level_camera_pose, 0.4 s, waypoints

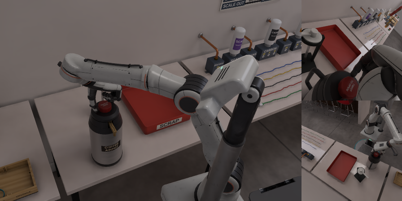R -137 875 928, 0 100 -1, 70 1 71, 40, tips 22 24 177, 21 109 178, 9 62 105, -14 57 93, -31 55 84. Base. Camera 1986, 5 67 74, 100 -7 0
R466719482500600499570501571040t500500500i500500500m500500500r500500500l500500500 B500500500

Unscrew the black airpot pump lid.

R465719482500600499573501569031t500508500i500494500
